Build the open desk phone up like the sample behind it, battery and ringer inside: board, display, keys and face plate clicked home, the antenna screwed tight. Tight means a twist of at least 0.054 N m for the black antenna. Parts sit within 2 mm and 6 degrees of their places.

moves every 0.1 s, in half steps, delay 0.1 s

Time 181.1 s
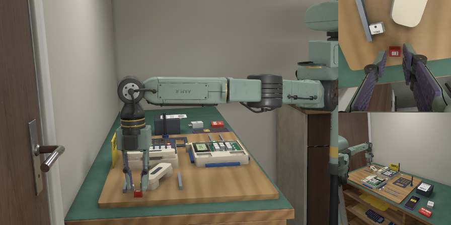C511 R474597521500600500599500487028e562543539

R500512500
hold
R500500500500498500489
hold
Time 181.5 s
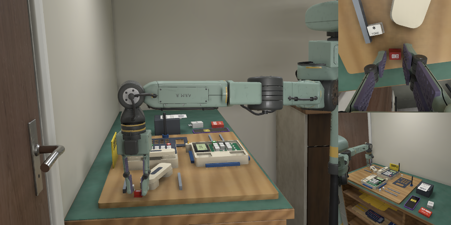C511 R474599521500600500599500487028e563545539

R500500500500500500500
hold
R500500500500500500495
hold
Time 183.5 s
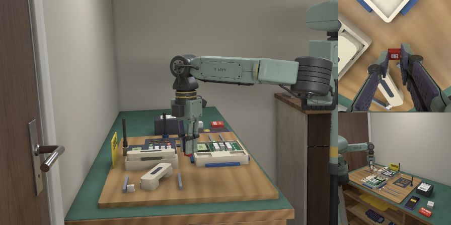C511 R514587574499600499565500424019e590533525

R576500605503548499500
R576500605504546497500
R576500605502544496500
R575500607501544498500
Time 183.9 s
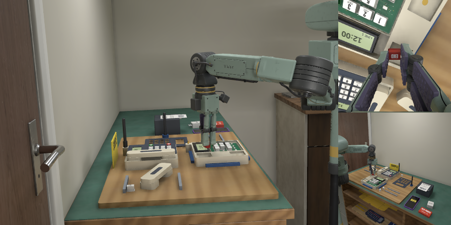C511 R530587595500600499536499407019e588532526

R576500605503542499500
R571502601503536499500
R569504597503534499500e445484536
R553510574501524498500
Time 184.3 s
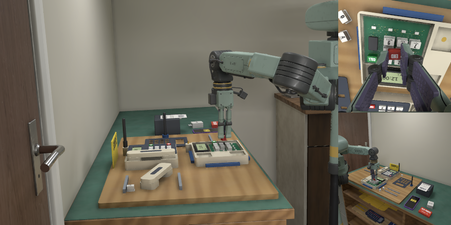C511 R544587614499600499512499401019e581531530

R533512547501514498500
R517510524
R505504509503502499500
hold
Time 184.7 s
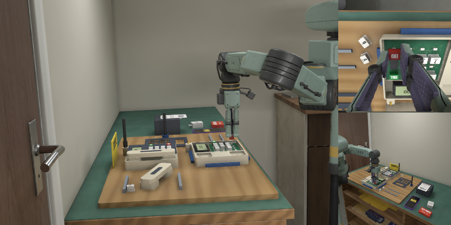C511 R551589623500600500502500400019e573529535

hold
R500508500
R500516500
R500518500
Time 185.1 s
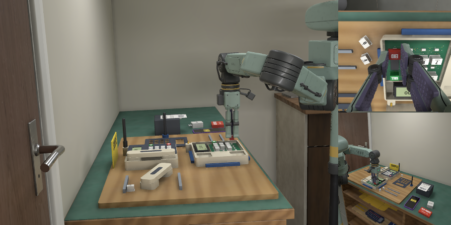C511 R551590623500600500502500400019e573529535

R499512502
R499508502
R500508500
hold
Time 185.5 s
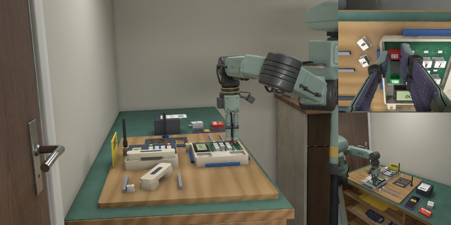C511 R551593623500600500502500400019e572531535

hold
hold
R500500500500500500510
R500500500500500500504
hold
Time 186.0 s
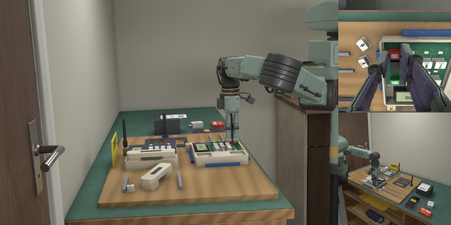C511 R551593623500600500502500400020e572531535

hold
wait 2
R500496500
R500494500500500500476
hold
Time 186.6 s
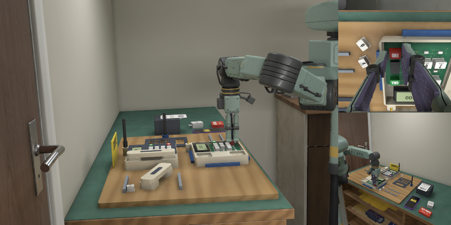C511 R551593623500600500502500400024e572531535

hold
hold
hold
hold
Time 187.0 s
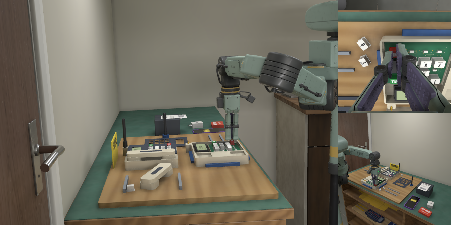C511 R551593623500600500502500400000e572531535

hold
R500504500
R500508500
R500510500
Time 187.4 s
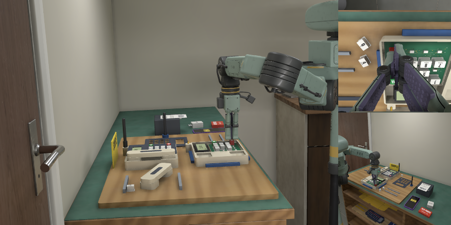C511 R551593623500600500502500400000e572531535

R500508500
R500508500
R500512500
hold
